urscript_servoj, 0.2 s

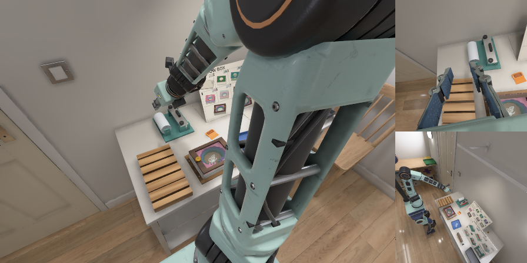R joints 76 4 64 130 54 12 110, 539 -53 350, 68 8 -73, 12 -99 1, 40. Torso joints 429. Base. Head -29 46. Camera -9 97 766, 61 -33 -72, -48 -88 0
servoj([1.3206, 0.0631, 1.1169, 2.2721, 0.9469, 0.2109, 1.9218])
rq_move(180)
set_torso([0.429])
set_base([0.000, 0.000, 0.0000])
set_head([-0.5000, 0.7995])

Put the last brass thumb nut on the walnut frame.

servoj([1.3215, 0.0615, 1.1177, 2.2727, 0.9490, 0.2113, 1.9204])
set_base([0.001, -0.005, 0.0000])
